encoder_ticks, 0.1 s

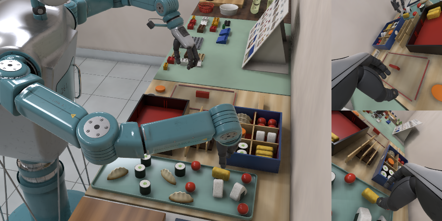R joints 90 36 -68 54 103 -73 -55, 657 -243 877, 0 0 -100, 38 92 0, 17, tips 15 25 124, 16 69 125, 6 44 74. L joints 97 68 -81 112 86 -57 5, 529 259 911, 0 0 -100, -77 64 0, 40, tips 15 -20 124, 21 -74 125, 4 -74 125. Torso joints 203. Base. Camera 550 -1079 1590, -6 83 -55, 100 6 -1
3072,2454,1278,2667,3214,1218,1425,17,15,25,124,16,69,125,6,44,74,3149,2822,1122,3322,3032,1403,2100,40,15,-20,124,21,-74,125,4,-74,125,203,0,0,2048

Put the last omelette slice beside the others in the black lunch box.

3063,2462,1278,2684,3213,1226,1431,17,15,24,124,15,69,125,7,44,74,3149,2822,1122,3322,3032,1403,2100,40,15,-19,124,21,-74,125,4,-74,125,203,0,0,2048
